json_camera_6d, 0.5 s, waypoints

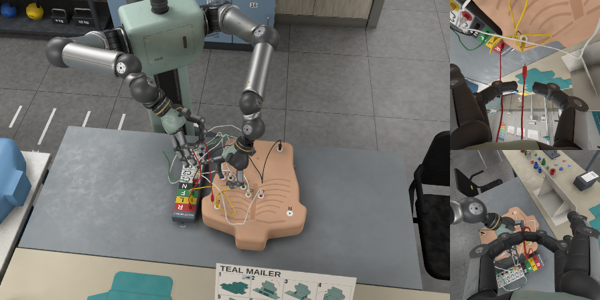R -69 -23 1354, 69 63 34, -47 76 -45, 0, tips 0 -10 129, 23 77 145, 0 4 132, -23 78 145. L -4 110 1563, -41 77 49, 63 62 -47, 23, tips 0 21 129, 23 -103 129, 0 -19 130, -23 -101 131. Base. Camera 1571, -2 -59 -81
{"right": {"position": [-0.069, -0.023, 1.354], "rotation": [0.547, -0.150, -0.824, -0.471, 0.758, -0.451], "gripper": 0.000, "thumb": [0.000, -0.010, 0.129], "index": [0.023, 0.077, 0.145], "middle": [0.000, 0.004, 0.132], "ring": [-0.023, 0.078, 0.145]}, "left": {"position": [-0.004, 0.110, 1.563], "rotation": [0.665, -0.113, 0.738, 0.626, 0.624, -0.468], "gripper": 0.023, "thumb": [0.000, 0.021, 0.129], "index": [0.023, -0.103, 0.129], "middle": [0.000, -0.019, 0.130], "ring": [-0.023, -0.101, 0.131]}, "base": [0.000, 0.000, 0.000]}

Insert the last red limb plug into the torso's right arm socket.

{"right": {"position": [-0.069, -0.023, 1.354], "rotation": [0.547, -0.152, -0.824, -0.471, 0.757, -0.452], "gripper": 0.000, "thumb": [0.000, 0.002, 0.120], "index": [0.023, 0.077, 0.145], "middle": [0.000, -0.017, 0.116], "ring": [-0.023, 0.078, 0.145]}, "left": {"position": [-0.037, 0.150, 1.576], "rotation": [0.663, -0.109, 0.741, 0.628, 0.620, -0.470], "gripper": 0.023, "thumb": [0.000, 0.021, 0.129], "index": [0.023, -0.102, 0.129], "middle": [0.000, -0.019, 0.130], "ring": [-0.023, -0.103, 0.129]}, "base": [0.000, 0.000, 0.000]}
